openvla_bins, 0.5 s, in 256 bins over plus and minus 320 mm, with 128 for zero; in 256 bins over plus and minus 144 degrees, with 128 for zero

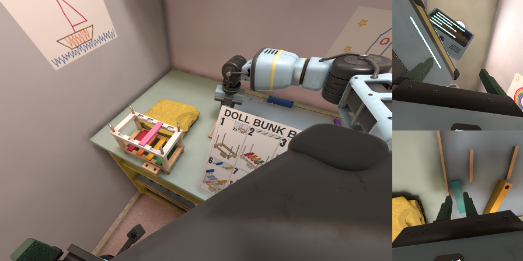R 134 -82 705, 0 65 76, 96 22 -19, 27. L -145 165 180, 17 -71 -69, -93 -35 12, 110. Base. Head -30 50. Camera 550, 0 -64 -77

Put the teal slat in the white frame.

127 136 131 128 128 128 63 128 128 128 128 128 128 255 128 128 128 128 128
